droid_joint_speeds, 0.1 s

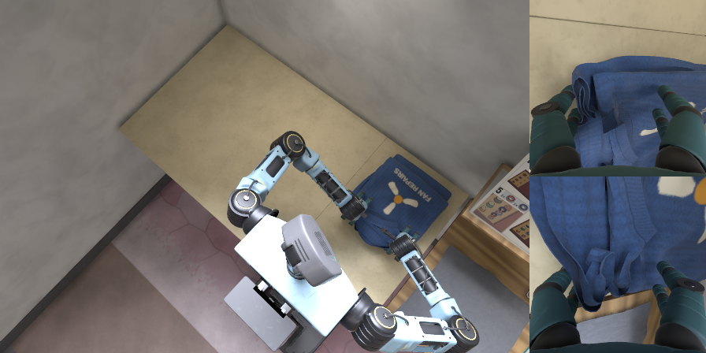R joints 48 50 -89 112 34 -65 72, 423 -174 70, 32 1 -95, 95 4 32, 104, tips 19 -60 131, 19 60 131, -19 60 131, -19 -60 131. L joints 71 19 -115 100 44 -67 -78, 414 34 70, 32 2 -95, 95 4 32, 104, tips 19 61 131, 19 -60 131, -19 -60 131, -19 60 131. Torso joints 811. Base. Camera -42 -109 1700, 18 29 -94, 69 -72 -9

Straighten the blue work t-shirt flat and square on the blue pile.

[0.03, -0.04, 0.01, -0.05, 0.10, -0.04, -0.06, 0.06, 0.000, 0.000, 0.000, 0.000, 0.000, 0.000, 0.000, 0.000, 0.000, 0.000, 0.000, 0.000, 0.00, 0.00, 0.03, -0.04, 0.09, 0.02, -0.07, 0.06, 0.000, 0.000, 0.000, 0.000, 0.000, 0.000, 0.000, 0.000, 0.000, 0.000, 0.000, 0.000, 0.000, 0.000, 0.000, 0.00]
